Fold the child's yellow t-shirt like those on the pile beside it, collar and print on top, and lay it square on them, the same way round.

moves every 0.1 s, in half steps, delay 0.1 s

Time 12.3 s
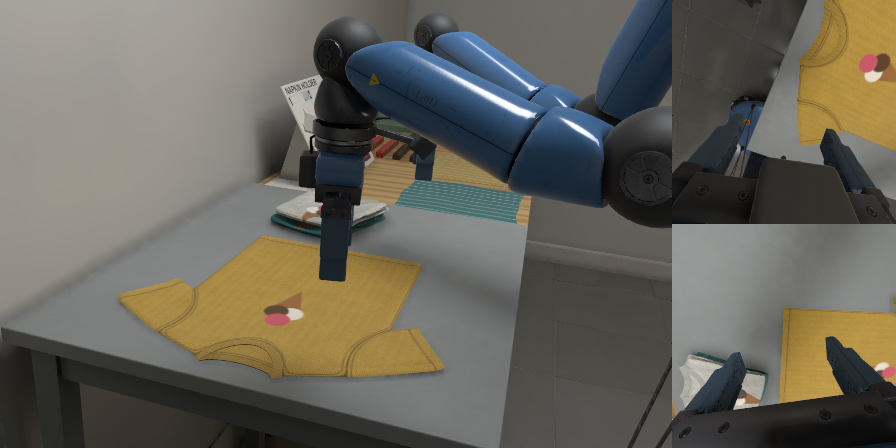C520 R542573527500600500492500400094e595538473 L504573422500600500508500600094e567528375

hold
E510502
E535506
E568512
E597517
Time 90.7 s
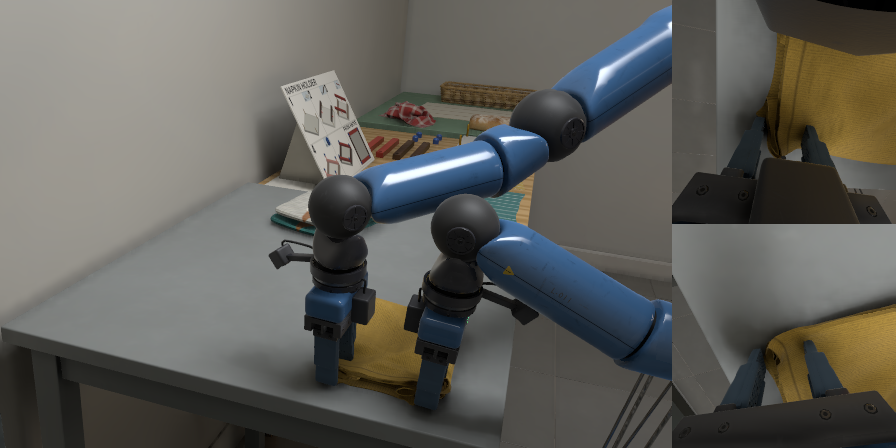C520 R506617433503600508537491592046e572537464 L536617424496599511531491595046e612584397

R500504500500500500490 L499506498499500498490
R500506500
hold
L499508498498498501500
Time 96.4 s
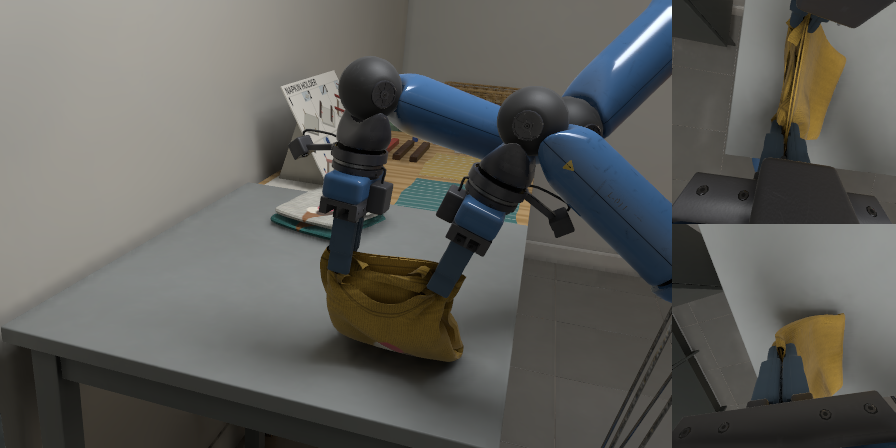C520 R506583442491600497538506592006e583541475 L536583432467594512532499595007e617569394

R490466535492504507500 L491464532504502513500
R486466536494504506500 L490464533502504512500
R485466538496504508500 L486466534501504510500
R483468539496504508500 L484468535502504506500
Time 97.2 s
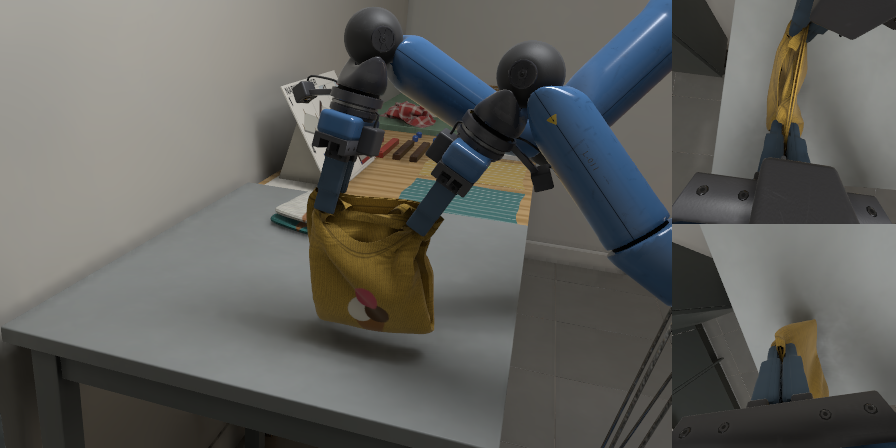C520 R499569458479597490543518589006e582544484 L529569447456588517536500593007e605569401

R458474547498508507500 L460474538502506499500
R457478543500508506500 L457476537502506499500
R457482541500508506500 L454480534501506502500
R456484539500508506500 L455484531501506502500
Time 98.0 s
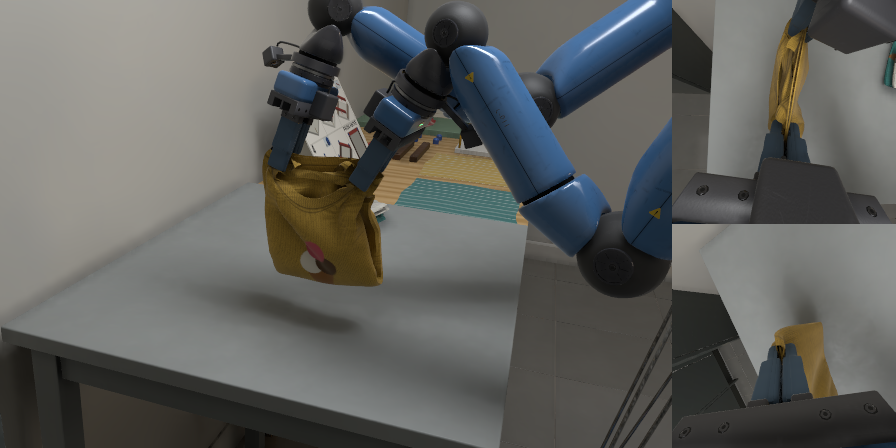C520 R481561477471595493551522583006e572534491 L510561462458588521544500590007e583563417

R462494527505504503500 L461494523499504496500
R464494524505504503500 L462494521497504497500
R464496524505506503500 L464496518497502497500
R467496521 L466498517499502496500
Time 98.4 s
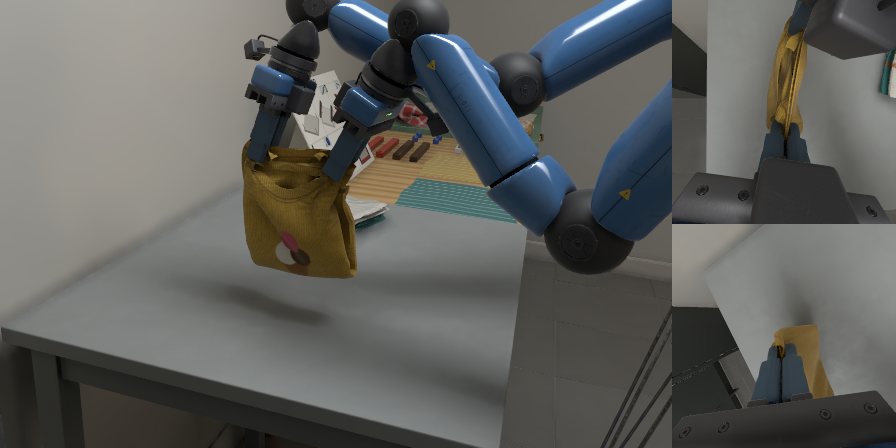C520 R471560483469595497554520582006e565525493 L500559468461590520547500588007e573557423

R470498518504504501500 L469498514499502496500
R471498516 L471498514499502496500
R475498512504502501500 L474498511499502496500
R480498511504502501500 L479498507
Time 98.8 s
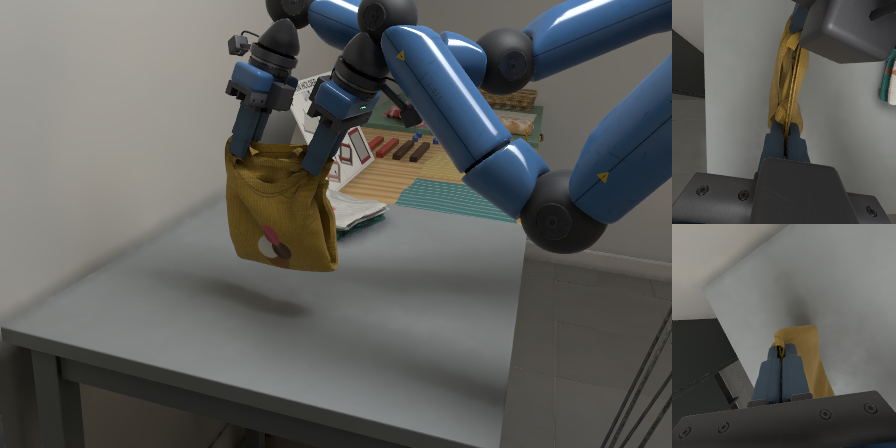C520 R465559487470595500556518581006e562519494 L494559472464591520548500588007e568554425

R489498506 L489500504500502500500
hold
hold
hold
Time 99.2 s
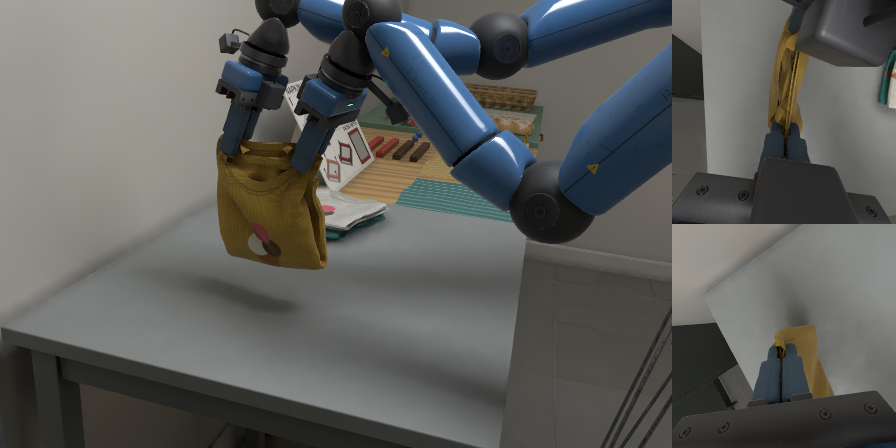C520 R462559488470595502557516581006e559514494 L490559473465592520549500587007e565552426

hold
hold
hold
hold
L502498499
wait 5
B501495500
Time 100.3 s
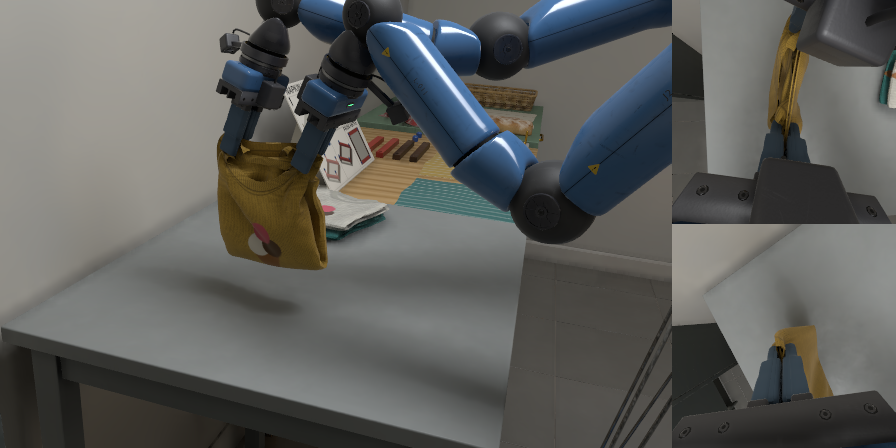C520 R463559488469595502557516581006e560515494 L491559473465592520549500587007e565552426

B502486500
B504475500
B505465500
B507456500
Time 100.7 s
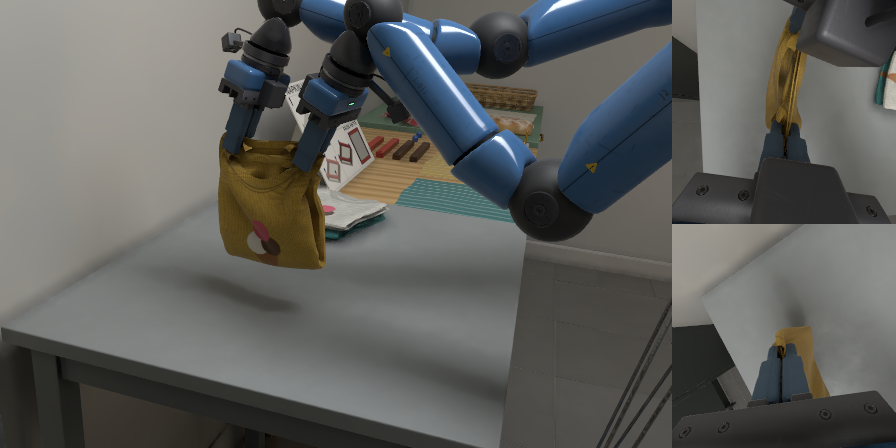C520 R463559493470595503557516581006e560515499 L491559477465592520549499587007e566552432

B508448500
B509442500
B510439500
B510438500
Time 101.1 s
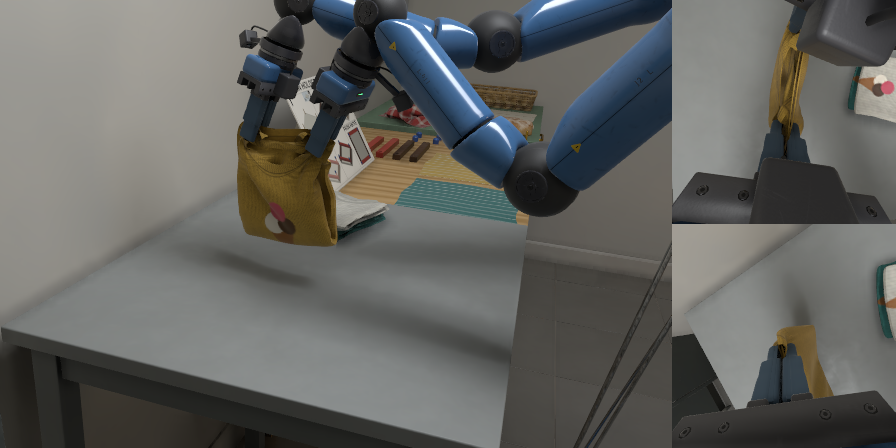C520 R467559517469595502557516581006e564515522 L495559501465592520549500587007e570552454

B510437500
B509439500
B509443500
B508449500
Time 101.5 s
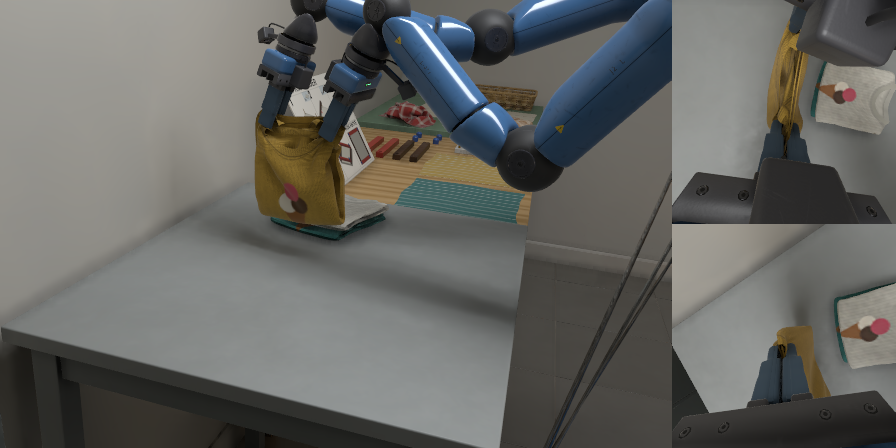C520 R471559545469595502557516581006e568515550 L499559529465592520549500587007e574552482

L501498496500500500500 B507456501
B506464501
B504474500
B502485499
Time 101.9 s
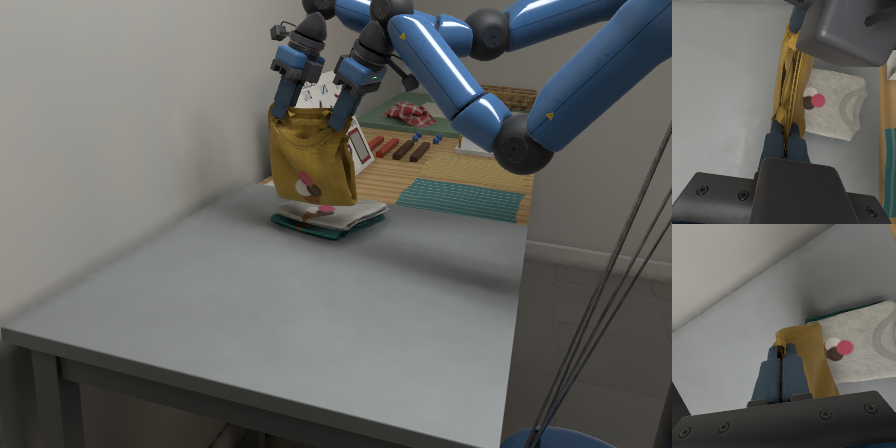C520 R475559565469595502556517581006e571515570 L503559550465592519549500587007e577552503

hold
hold
hold
hold
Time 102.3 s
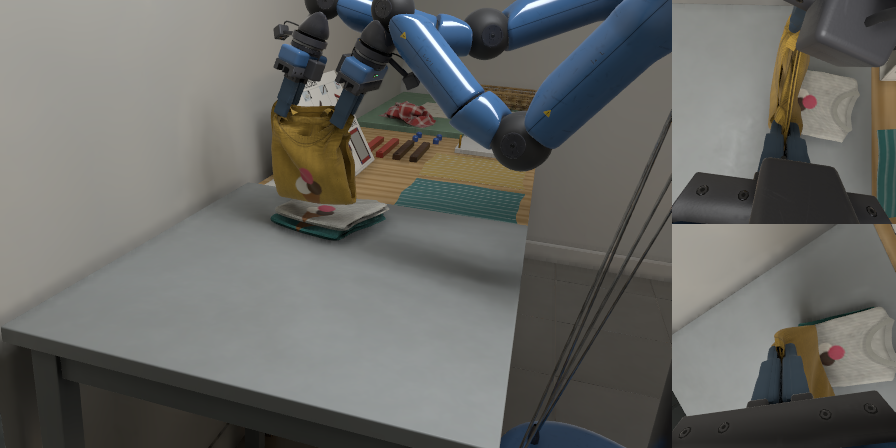C520 R475559569469595502557517581006e572515574 L503559553465592519549500587007e578552507

hold
hold
hold
hold
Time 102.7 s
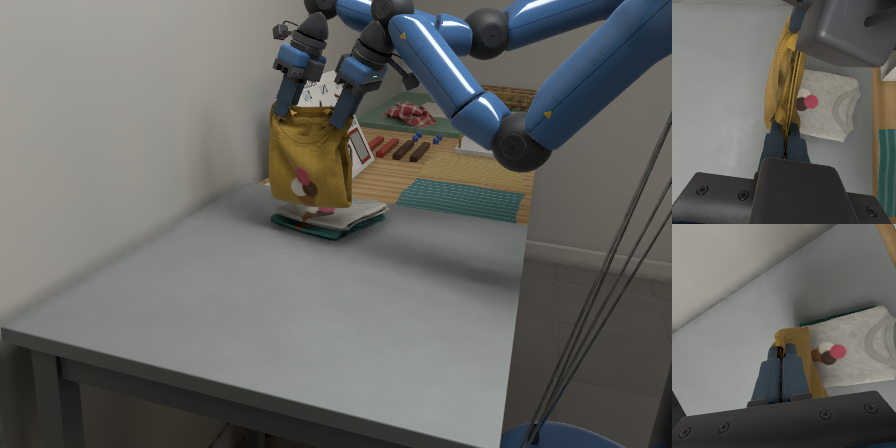C520 R475559569469595502557516581006e572515574 L503559553465592519549500587007e578552506

hold
hold
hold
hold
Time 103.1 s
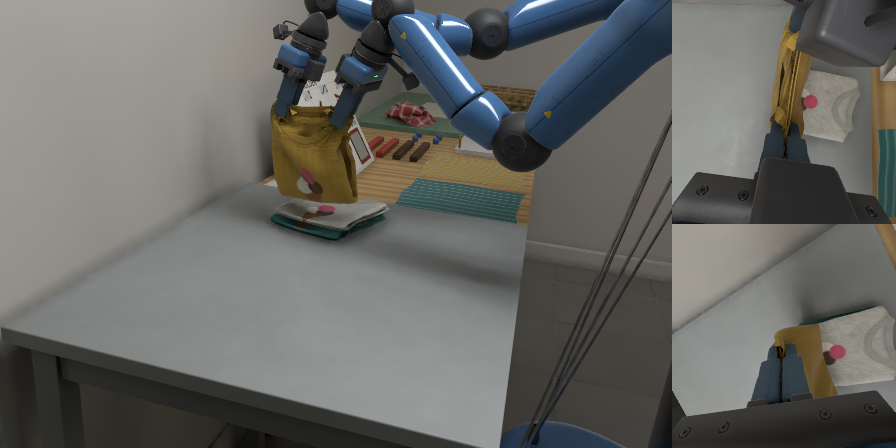C520 R475559569469595502557516581006e572515574 L503559553465592520549500587007e578552507

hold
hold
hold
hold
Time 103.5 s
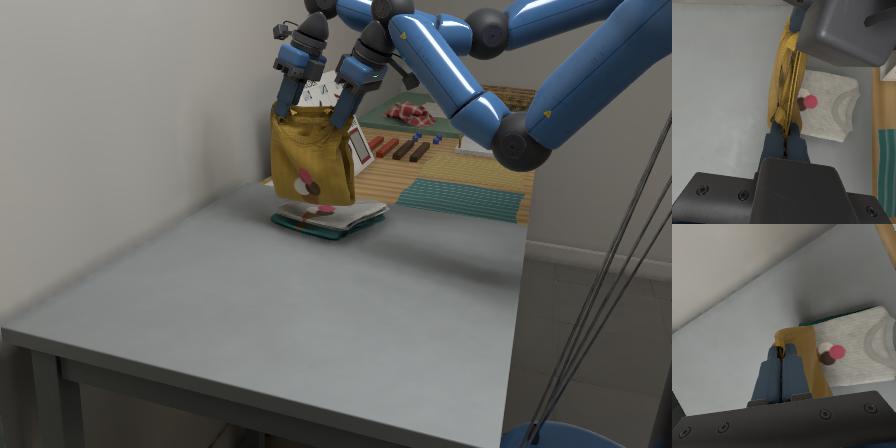C520 R475559569469595502557516581006e572515574 L503559553465592519549500587007e578552507

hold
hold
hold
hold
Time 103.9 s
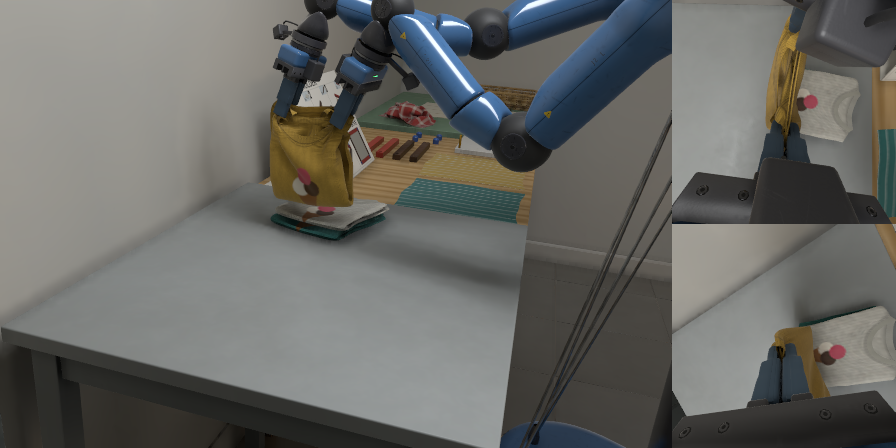C520 R475559569469595502557516581006e572515574 L503559553465592519549500587007e578552507

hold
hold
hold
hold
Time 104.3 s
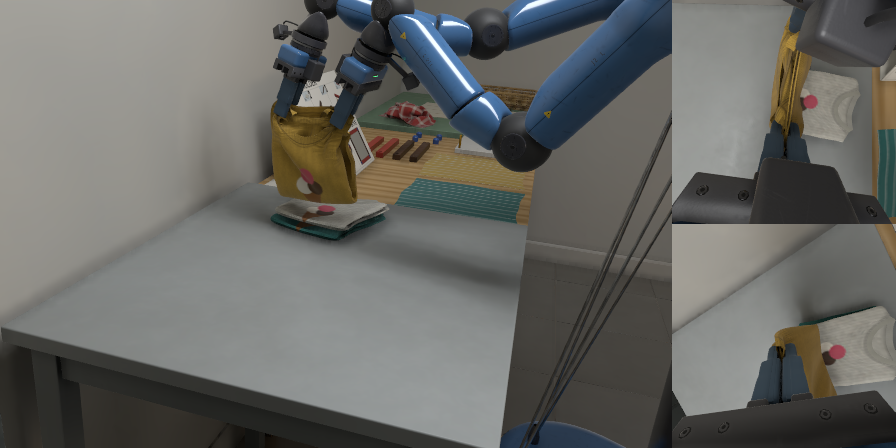C520 R475559569469595502557516581006e572515574 L503559553465592519549500587007e578552507

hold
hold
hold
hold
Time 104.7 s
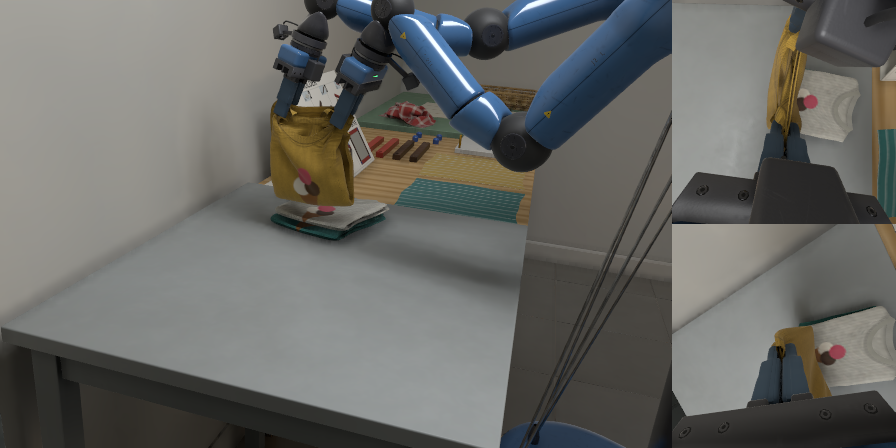C520 R475559569469595502557516581006e572515574 L503559553465592519549500587007e578552507

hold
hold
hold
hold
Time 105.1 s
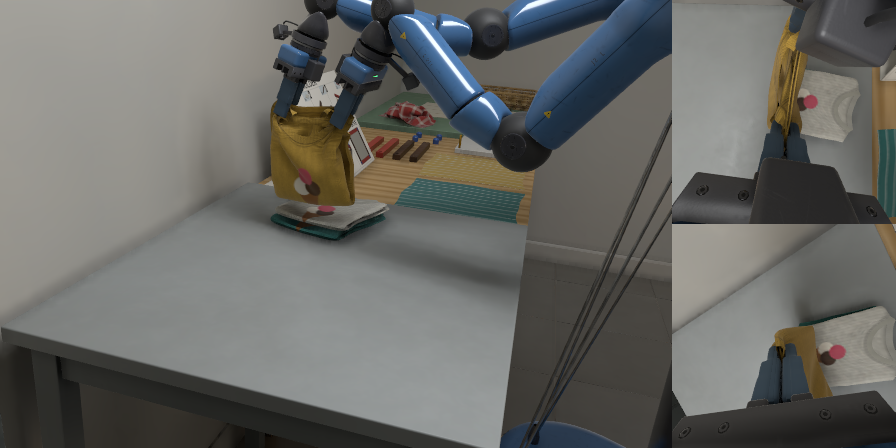C520 R475559569469595502557516581006e572515574 L503559553465592519549500587007e578552507

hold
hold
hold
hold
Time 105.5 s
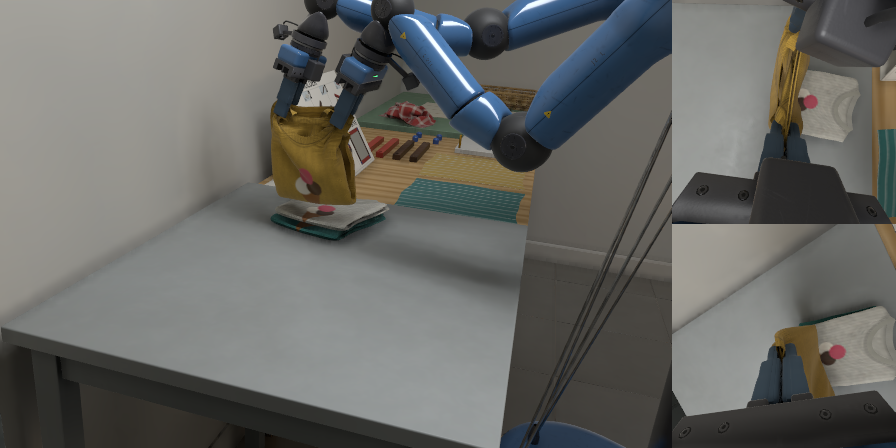C520 R475559569469595502557516581006e572515574 L503559553465592519549500587007e578552507

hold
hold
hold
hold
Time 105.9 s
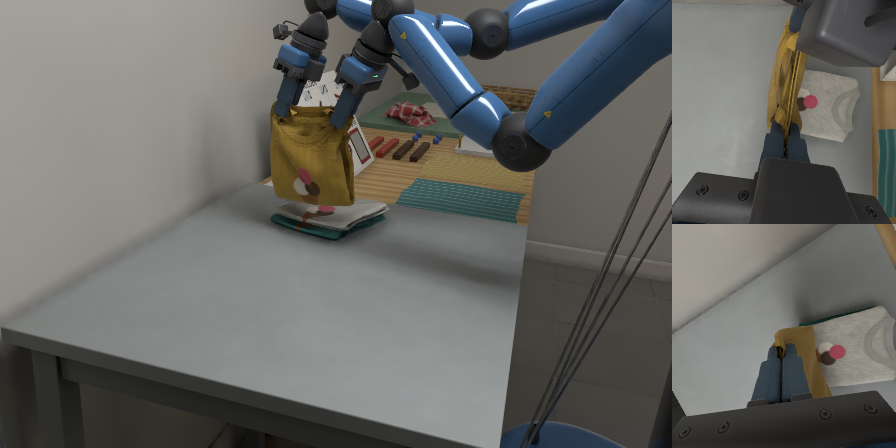C520 R475559569469595502557516581006e572515574 L503559553465592519549500587007e578552507

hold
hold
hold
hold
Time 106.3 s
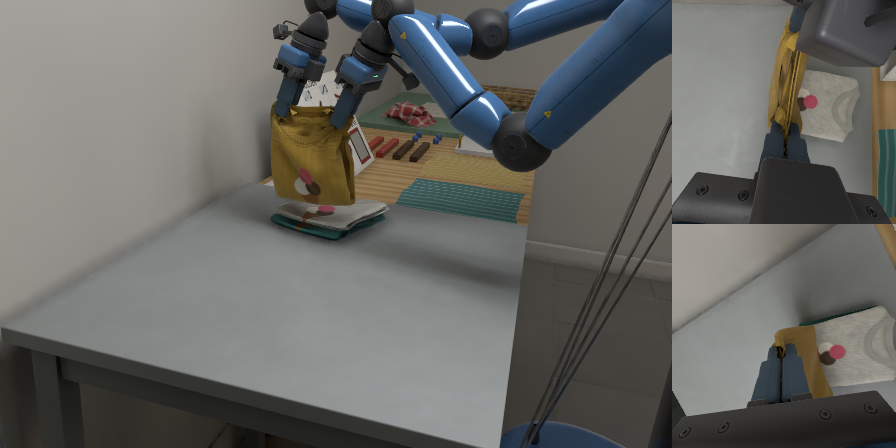C520 R475559569469595502557516581006e572515574 L503559553465592519549500587007e578552507

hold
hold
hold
R498500492497500505500 L498500492498500501500
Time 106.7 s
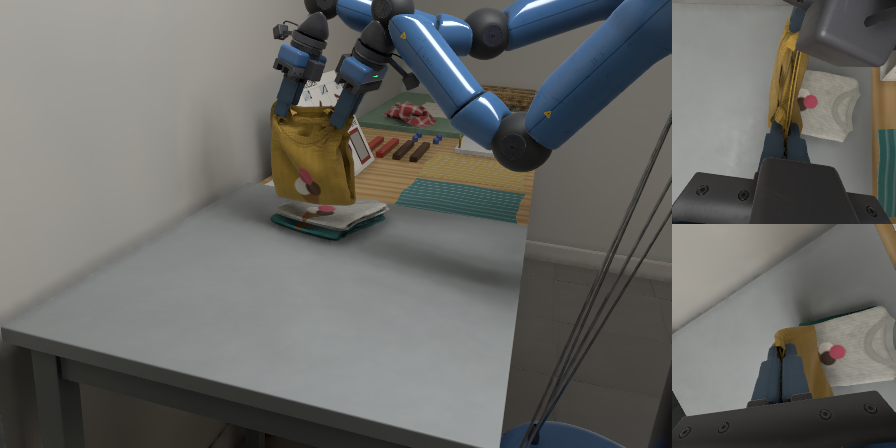C520 R475559569469595502557516581006e572515574 L503559553465592519549500587007e578552507

R493502485496502508500 L493502485496500501500
R491506484494502508500 L492504482494500502500
R490506482492500507500 L492504482494500502500
R490506482492500507500 L492506482494500502500
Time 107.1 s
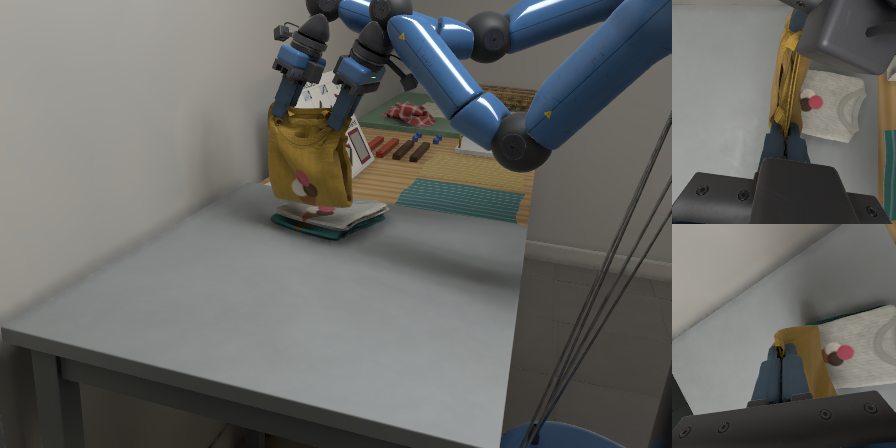C520 R474560566465594500556521580006e573517573 L502560550465592517549503587007e578552506

R491506484492500509500 L493508483495500504500
R493510483492500509500 L493508485495500504500
R493510485492502509500 L495508485494500502500
R494510487492502507500 L496510487494500502500
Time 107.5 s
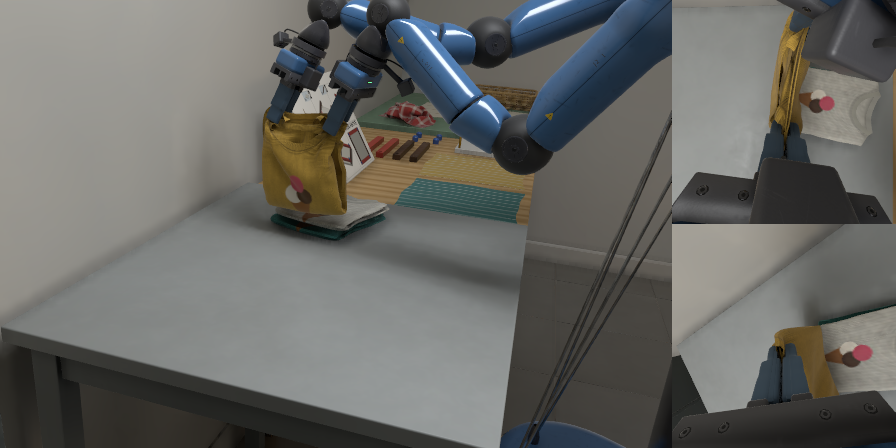C520 R472562563460592494555529578006e574519573 L500562547463592513548507587007e578553505

R496512489494500506500 L496512489494500502500
R496514495494500506500 L498514494494500502500
R499518498493500504500 L499516498496500501500
R504520505492500502500 L503518503496500499500
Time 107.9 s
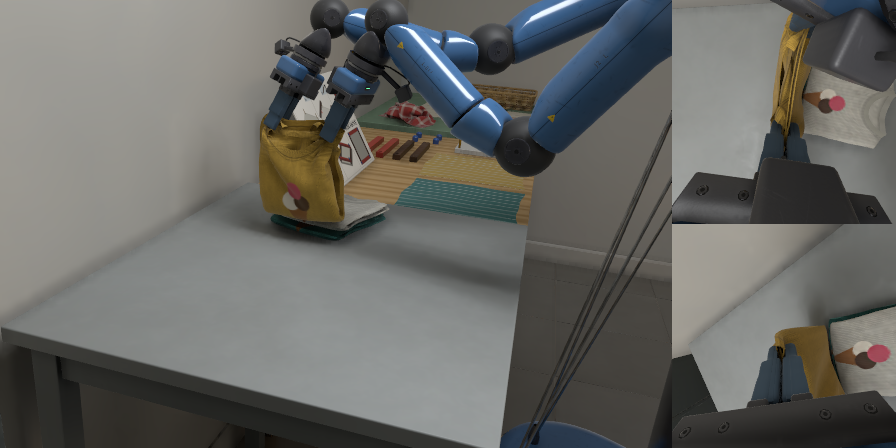C520 R471564560456589489554536576006e576522574 L499565544462592509548511587007e579554504

R507522510494500502500 L509520508496500499500
R509518514494498500500 L513518515496500499500
R512512519492498501500 L515512520
R517508526492498501500 L517508526497500499500
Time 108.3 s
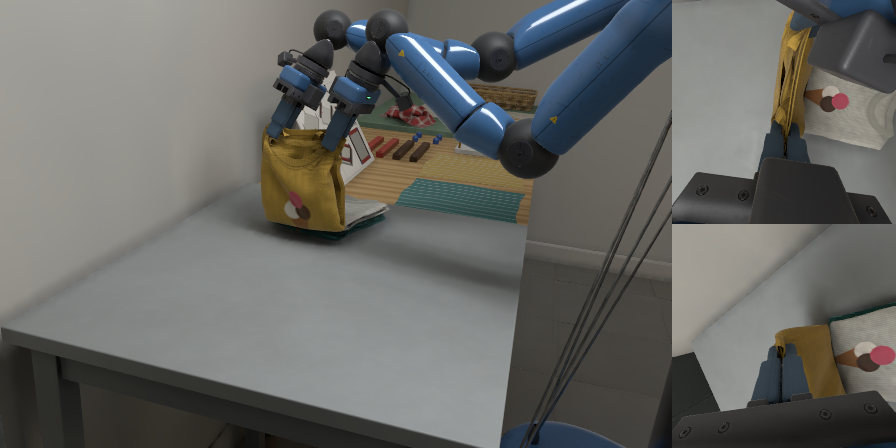C520 R472569562455588484553540575006e578526576 L500569546462592506548514586007e581554505

R519508532492498501500 L520506529496500499500
R519508532492498501500 L519506532
R519510532491498499500 L519510532497500499500
R518512530491500499500 L520512529497500499500
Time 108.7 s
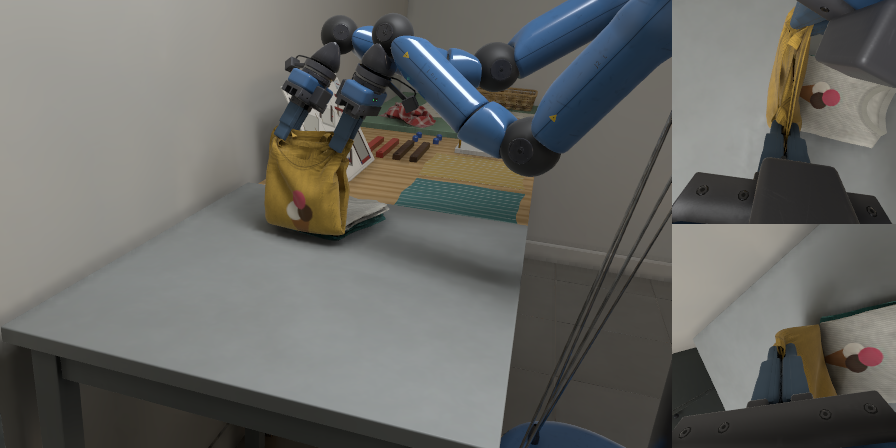C520 R477571569456587477552546572006e582532582 L504571554463593504548516586007e583554509

R518514530491500499500 L520514529497500499500
R518518530491500499500 L518516530497500497500
R518518530492500501500 L519516532497500497500
R518518530494498500500 L518516530497500497500
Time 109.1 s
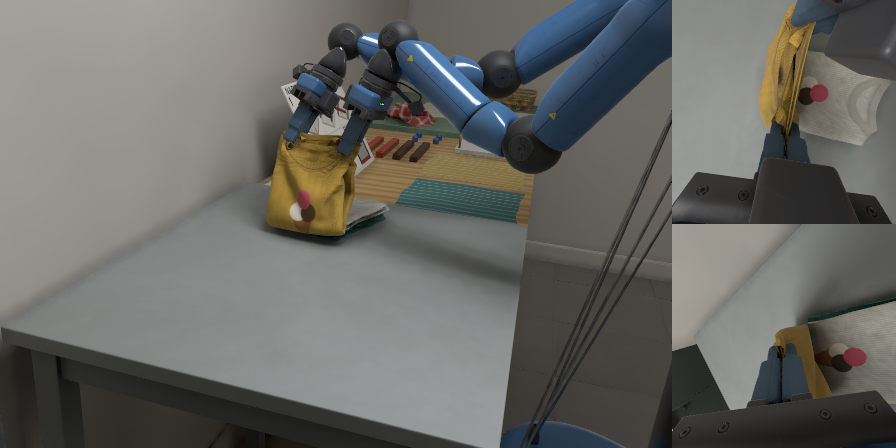C520 R480574575457586472552549569006e585535586 L508575559465593502548517586007e584554511

R518520530493498498500 L517518528
R517522526491500499500 L517520528499500498500
R517524526491500499500 L517524526499498496500
R515522527494498500500 L516524524499498496500
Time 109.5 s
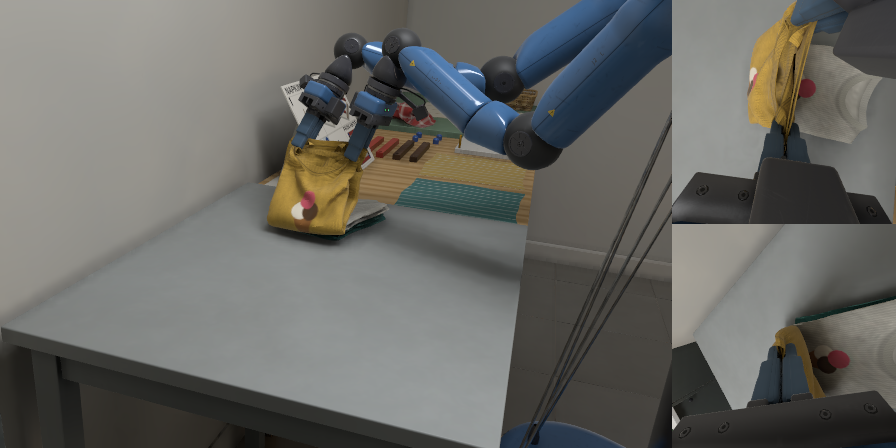C520 R484579582457584466552553567006e588538590 L512579566466594500548517586007e585553514

R514522525494498500500 L516524524499500496500
R514524523496500499500 L516524524499500496500
R514526523496500499500 L516522522497500497500
R513524521495500497500 L513522521497500497500
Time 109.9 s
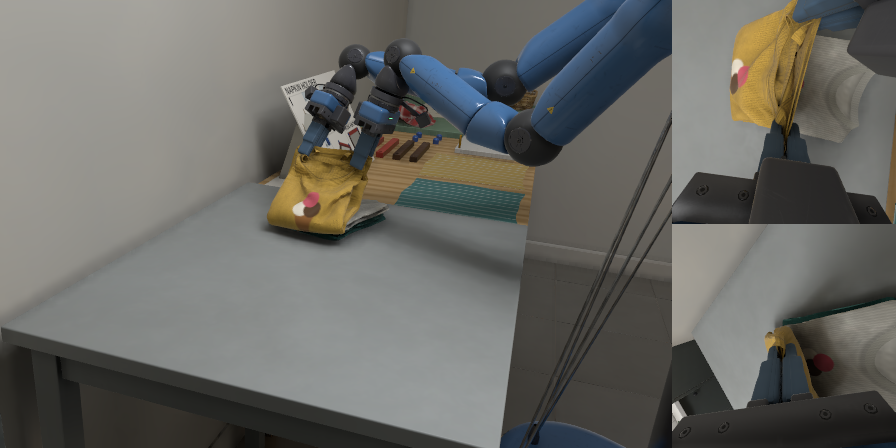C520 R487584587458583462552556565006e590540594 L515585572469595498548517586007e586552517

R513524521495500497500 L513524521
R512524519 L513524521499500498500
R512524519497500499500 L512524517499500496500
R510522518 L511522515499500496500
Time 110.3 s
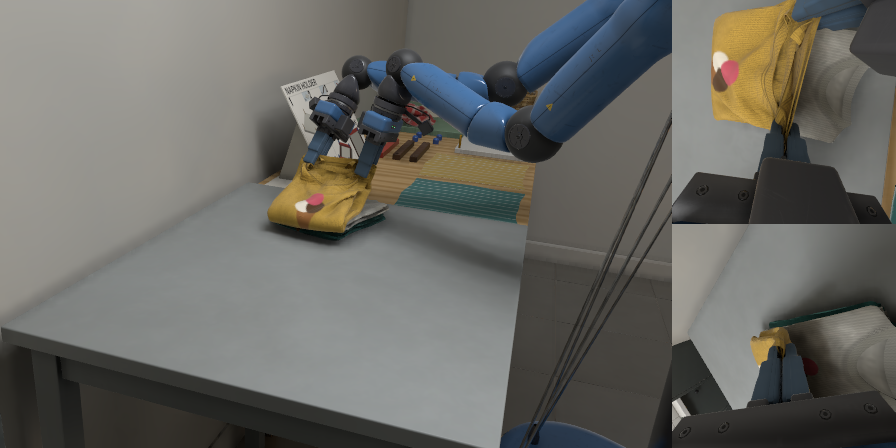C520 R490590592459582459552557563006e592541597 L518590576471596497548518586007e586551519

R509520516498500501500 L511520515
R509520514498500501500 L509518516499500498500
R509518514497500499500 L509518514499500496500
R509516514 L508516512
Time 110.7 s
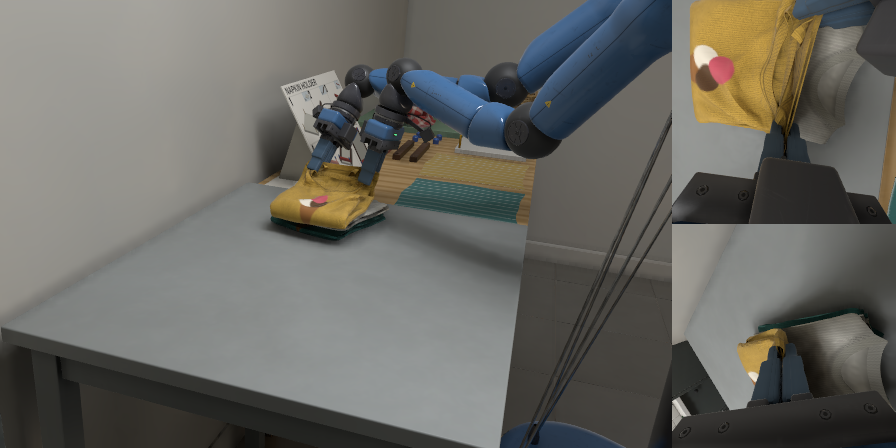C520 R492595596460581458552558562006e593542599 L520595580473596496548517586007e586550521

R508516512498500501500 L508516512499500498500
R507514510498498501500 L507514510
R507512510 L507512510499500498500
R505510509 L507510508
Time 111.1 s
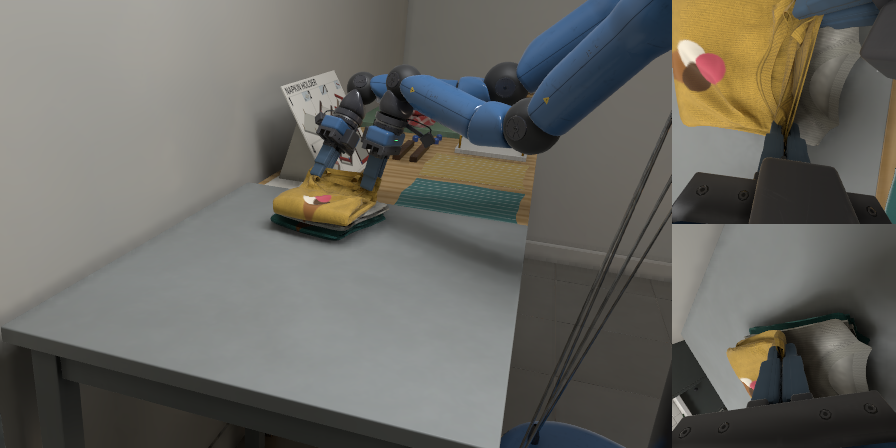C520 R494599598460581456552559562006e593541600 L522599583475597495548517586007e586549523

R504510507497500499500 L505510509499500498500
R504508507 L504510507
R504508505 L504506505
L503504503
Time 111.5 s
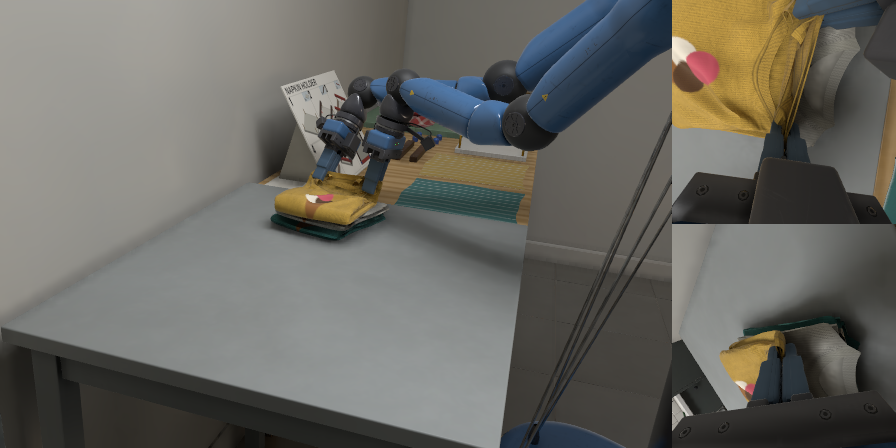C520 R495601600461580455552559561006e593541602 L523601584476597494548517586007e586547525

R501500502
hold
hold
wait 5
R504500505501500502500 L503500503496500501500
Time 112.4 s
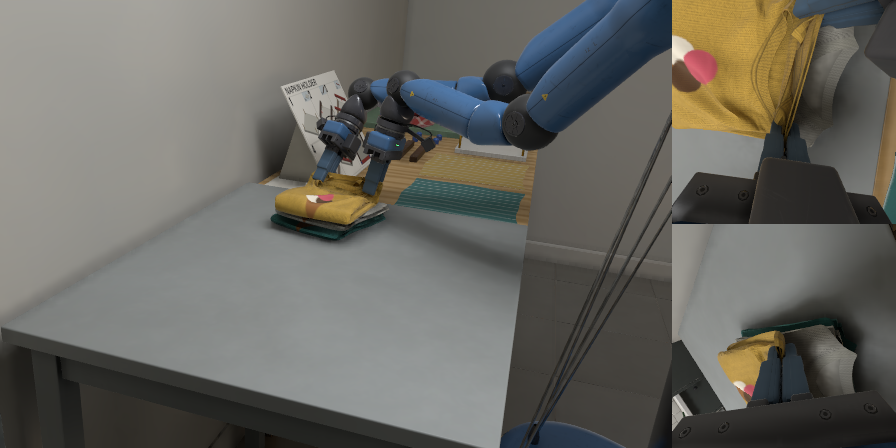C520 R495602601461580455552559561006e593541602 L523602585476597494548517586007e586547525

R506500511 L504502507492502502500
R507502515501502502500 L505502509490504503500
R509502514501504502500 L506502511493504504500
R509504514 L507504508493504504500
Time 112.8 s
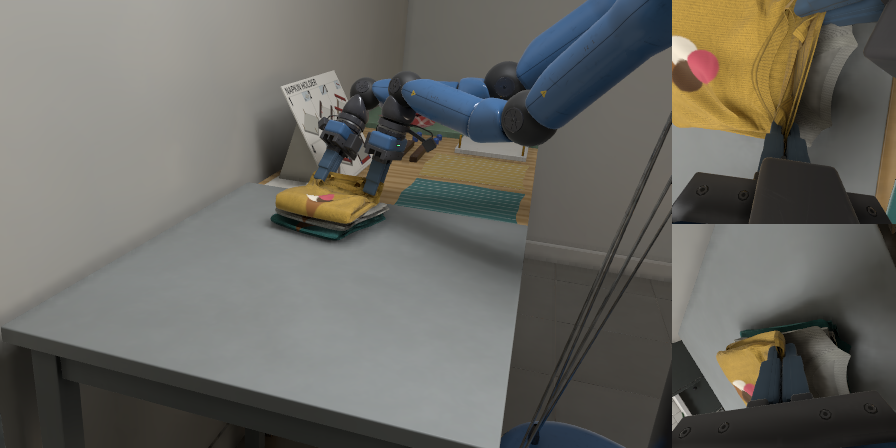C520 R496602603460580456552560561006e594542602 L524602586475596490549522584007e586545527

R508502512500502500500 L506502506493504504500
R506502511503502501500 L504502507493504504500
R505502509503502501500 L502502508495504504500
hold
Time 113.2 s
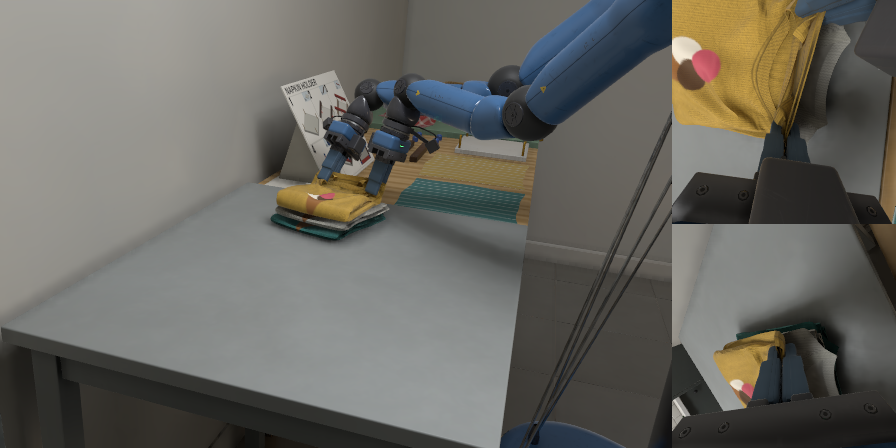C520 R498603605458580457553560561006e596544603 L525603588471595486551528581007e587544530

hold
L502500499
hold
hold
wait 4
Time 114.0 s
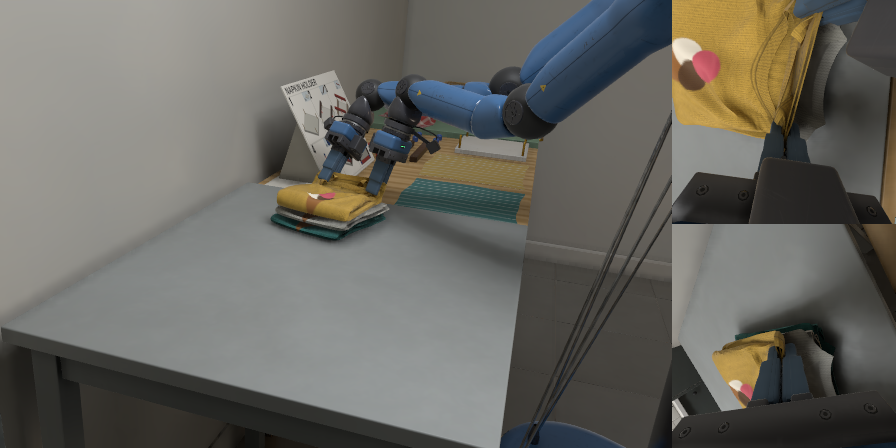C520 R498603606458580458553559561006e597544603 L525603588470594485551529581007e587544531

hold
L501500502
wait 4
R502500499500500500522 L502500499498500501520
hold
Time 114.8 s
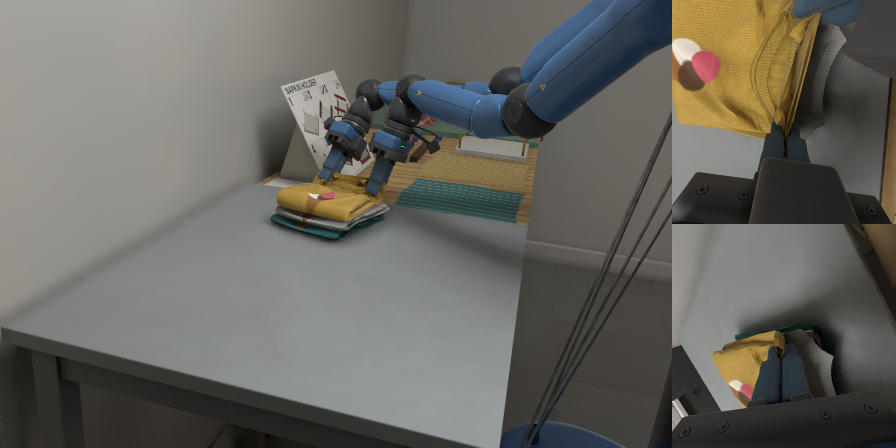C520 R498603606458580458553559561006e597544603 L525603588470594485551529581007e587543531

L500500500
hold
hold
R500500500500500500497
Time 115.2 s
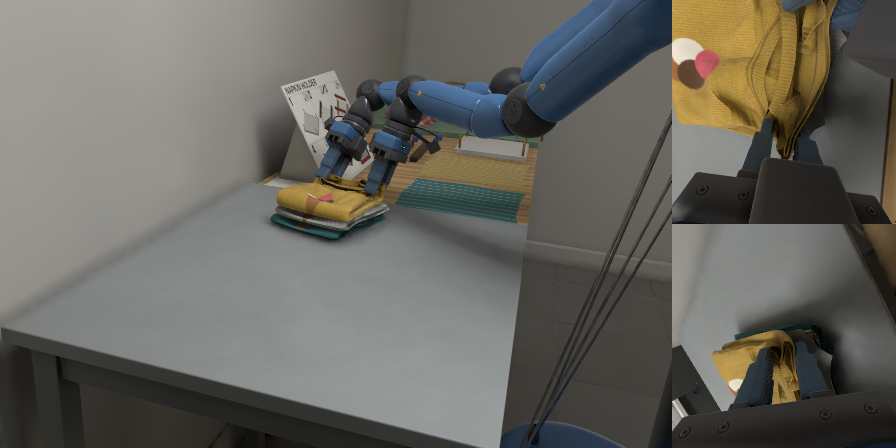C520 R498603606458580458553559561028e597544603 L525603588470594484551530580027e587543531

R500500500500500500490
R500498500500500500490
R500498500500500500490
hold
R500500500500500500510
hold
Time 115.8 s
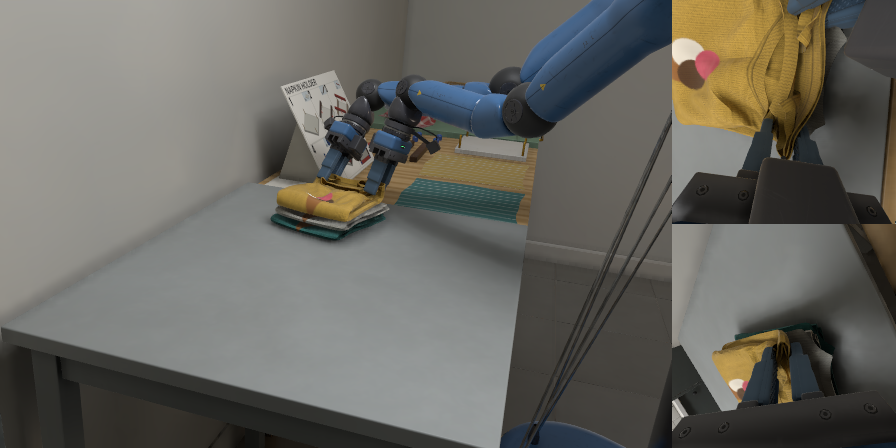C520 R498603606458580458553559561018e597544603 L525603588470594484551530580027e587543531

R500500500500500500497
R500500500500500500490
R500498500500500500490
hold
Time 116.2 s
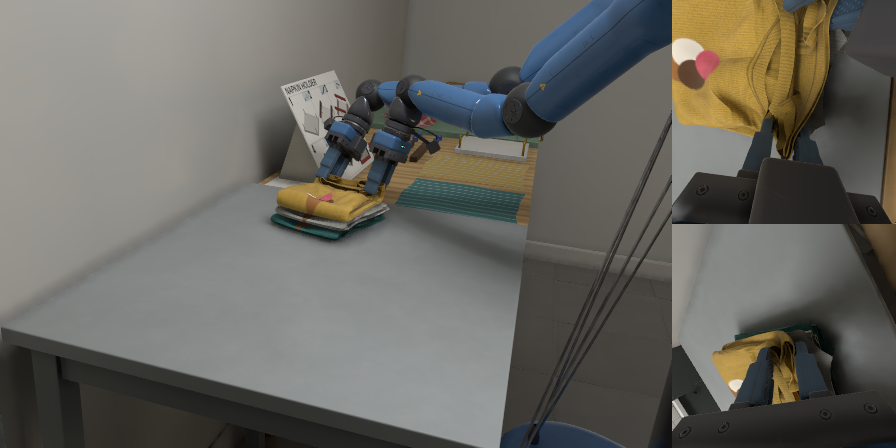C520 R498603606458580458553560561021e597544603 L525603588470594484551530580027e587543531

R502500499500500500510
hold
hold
hold
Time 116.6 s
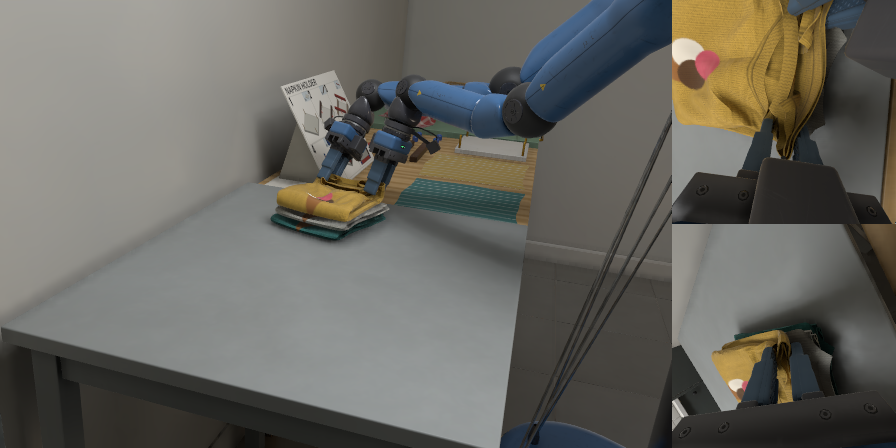C520 R498603606458580458553560561026e597544603 L525603588470594484551530580027e587543531

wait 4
R501498502 L501500502
R503498510 L505498509
R506496517 L507496517
R510494518 L509494520
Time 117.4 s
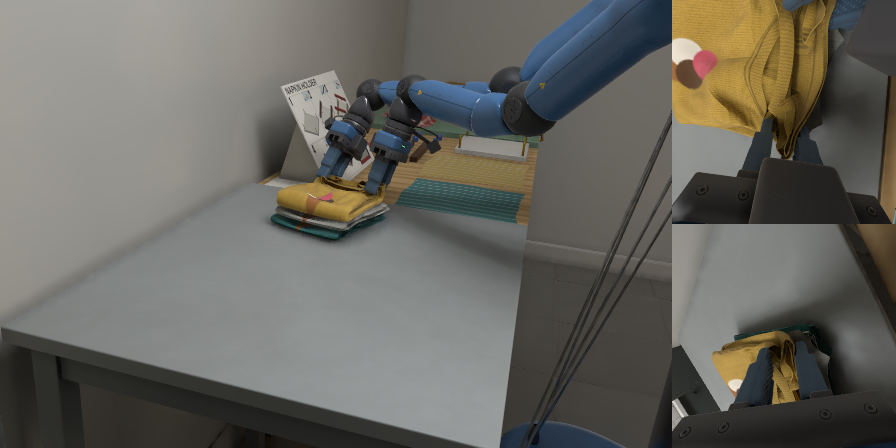C520 R499603607458580458553559561028e597544603 L526603590470594484551530580027e587543532

R509494516498500501503 L510494518500502500503
R509494514 L509492514
R508490512 L507490510500500500504
R509490508 L509490508
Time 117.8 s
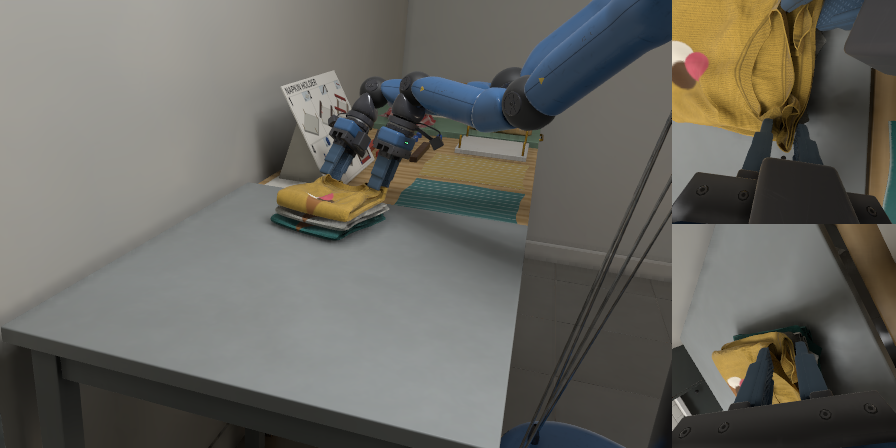C520 R501602611458580457553560560031e598545605 L528602593470594484552530580028e587540534

R508488504502500499503 L508488506502500499503
R509484501 L509484503
R508480499501502497505 L511480501502500499505
R510476499503502497500 L511474501504498499500
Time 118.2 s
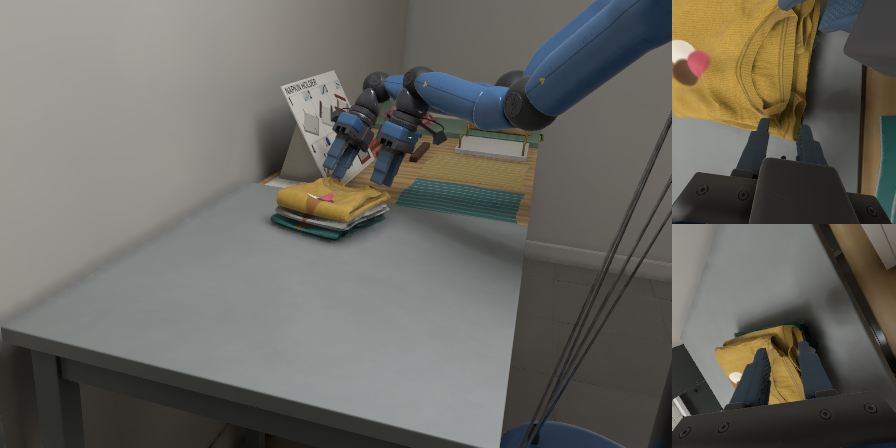C520 R502599612458580458553559560039e600546605 L530599595470594485552529580039e588541535

R512470498504500499505 L511470501506498498505
R512468498506500498500 L515470500508498499500
R515470500505500496506 L514470498508498499505
R515472500507500496500 L514472498506498498500
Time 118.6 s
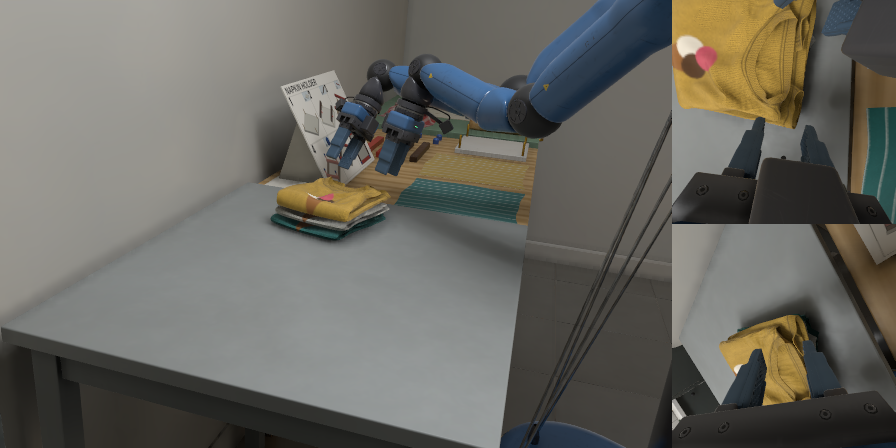C520 R505592612459583461555556562050e602548603 L532592595471595490551524582049e590543533

R515476501508502498505 L513476496506496498506
R520480502508502498500 L511480488508496498500
R525482505507502496507 L509484476508496498507
R526482508509502495500 L507484464508496498500
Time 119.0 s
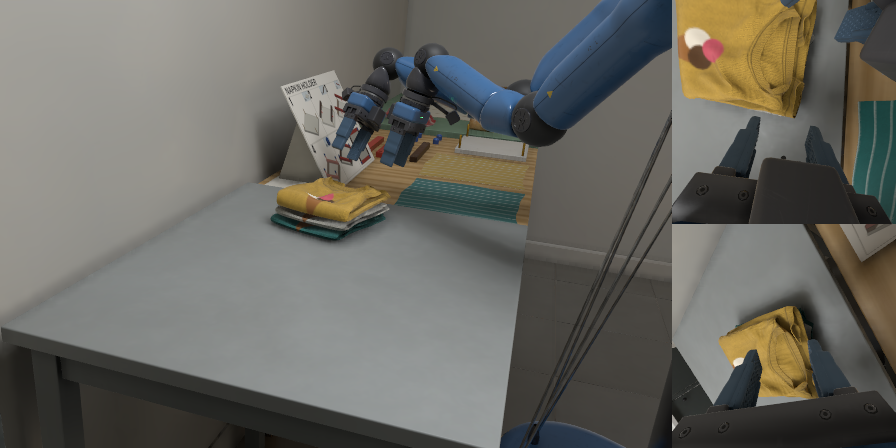C520 R509587612461586466557551564061e604550602 L535587593473596494549519585061e591546530

R531484511509500495507 L504484453508494498506
R535486512510500497500 L500486441508492498500
R537486516511502496506 L498488435506494498507
R539488517511502494500 L497490432506494498500
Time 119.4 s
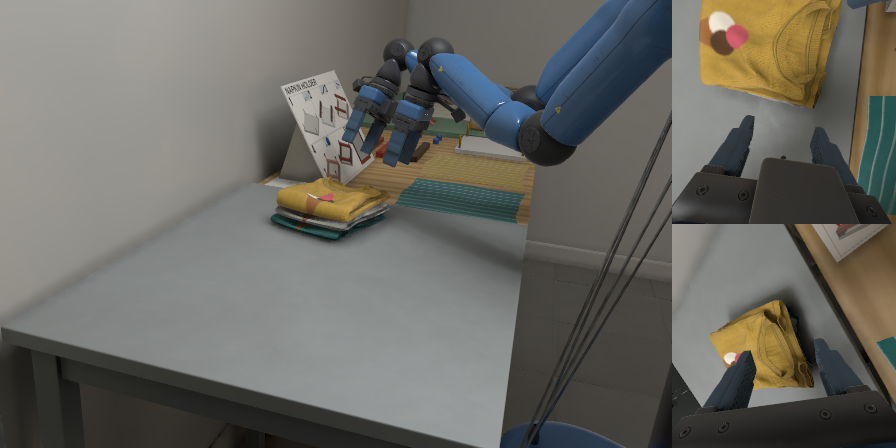C520 R516584615463589473559544567075e608553601 L536584581474597499546513588074e593553521

R538490515511502494505 L496492430506492498504
R538494513511502494500 L497494432506492498500
R535494512510502497503 L496494436506494500504
R537496509508502498500 L497494440504494501500
